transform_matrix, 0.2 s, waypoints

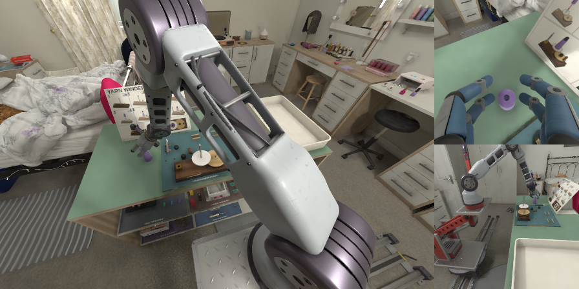R 842 411 868, 35 59 -73, 86 -50 0, 45, tips 18 -30 147, 18 30 147, -18 30 147, -18 -30 147. Base. Head -16 47. Camera 269 168 1420, 65 -18 -74, -27 -96 0
matrix: 0.366 0.864 0.347 0.842 0.631 -0.504 0.589 0.411 0.684 0.004 -0.730 0.868; gripper: 0.045; thumb: 0.018 -0.030 0.147; index: 0.018 0.030 0.147; middle: -0.018 0.030 0.147; ring: -0.018 -0.030 0.147
base: 0.000 0.000 0.000
head: -0.275 0.827

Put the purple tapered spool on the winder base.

matrix: 0.366 0.863 0.348 0.842 0.631 -0.505 0.589 0.411 0.684 0.004 -0.729 0.864; gripper: 0.027; thumb: 0.018 -0.022 0.147; index: 0.018 0.022 0.147; middle: -0.018 0.022 0.146; ring: -0.018 -0.022 0.147
